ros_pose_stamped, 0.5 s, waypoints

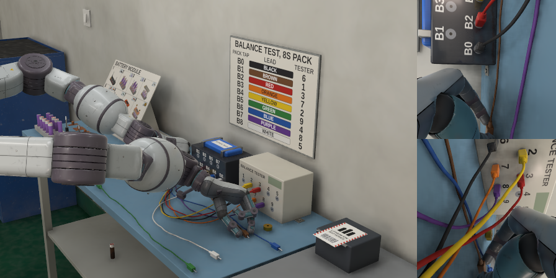R 844 -593 18, -14 -79 -60, 97 -24 9, 5, tips 21 40 153, 24 76 155, 9 55 93. L 982 -12 16, 43 65 -62, -86 50 -8, 5, tips 19 -40 153, 24 -76 154, 8 -55 92. Base. Camera -26 -1702 763, 53 78 -32, 83 -56 0
right_pose: {position: {x: 0.8440, y: -0.5932, z: 0.0181}, orientation: {x: 0.717, y: 0.535, z: -0.326, w: 0.307}}
right_gripper: {position: 0.0054}
right_thumb: {thumb_x: 0.0210, thumb_y: 0.0397, thumb_z: 0.1534}
right_index: {index_x: 0.0235, index_y: 0.0764, index_z: 0.1551}
right_middle: {middle_x: 0.0086, middle_y: 0.0547, middle_z: 0.0927}
left_pose: {position: {x: 0.9821, y: -0.0118, z: 0.0159}, orientation: {x: -0.465, y: 0.770, z: 0.187, w: 0.394}}
left_gripper: {position: 0.0050}
left_thumb: {thumb_x: 0.0189, thumb_y: -0.0402, thumb_z: 0.1532}
left_index: {index_x: 0.0236, index_y: -0.0764, index_z: 0.1544}
left_middle: {middle_x: 0.0081, middle_y: -0.0549, middle_z: 0.0922}
base: {forward: 0.0000, left: 0.0000, turn_left: 0.000}

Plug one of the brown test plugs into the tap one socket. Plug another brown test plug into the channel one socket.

right_pose: {position: {x: 0.8486, y: -0.5826, z: 0.0158}, orientation: {x: 0.717, y: 0.535, z: -0.325, w: 0.307}}
right_thumb: {thumb_x: 0.0212, thumb_y: 0.0392, thumb_z: 0.1534}
right_index: {index_x: 0.0228, index_y: 0.0763, index_z: 0.1550}
right_middle: {middle_x: 0.0086, middle_y: 0.0547, middle_z: 0.0921}
left_pose: {position: {x: 0.9825, y: -0.0121, z: 0.0120}, orientation: {x: -0.465, y: 0.771, z: 0.186, w: 0.393}}
left_gripper: {position: 0.0060}
left_thumb: {thumb_x: 0.0229, thumb_y: -0.0391, thumb_z: 0.1531}
left_index: {index_x: 0.0240, index_y: -0.0758, index_z: 0.1545}
left_middle: {middle_x: 0.0080, middle_y: -0.0549, middle_z: 0.0923}
base: {forward: -0.0002, left: 0.0000, turn_left: 0.000}
